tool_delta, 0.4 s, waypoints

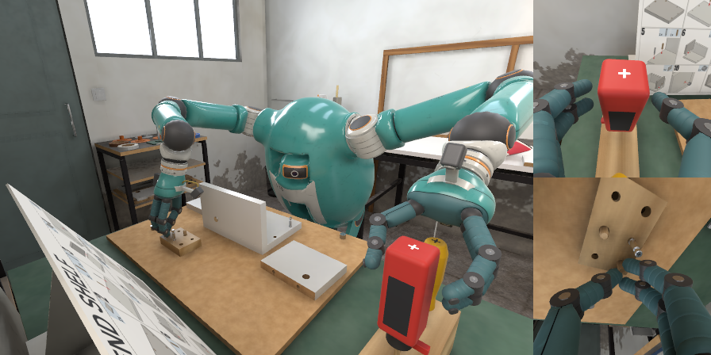R -261 336 620, -24 97 -9, -26 -15 -96, 0, tips 0 -8 145, 12 9 147, -12 3 145. L 151 201 255, -63 51 -59, -68 0 73, 65, tips 0 42 145, 12 -41 147, -12 -40 146. Base. Camera 391, -1 32 95, 100 3 0

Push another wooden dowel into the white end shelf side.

R491502470500500499501t500503498i500494498m500499500 L581509447493493513556t500529500i500472500m500471500
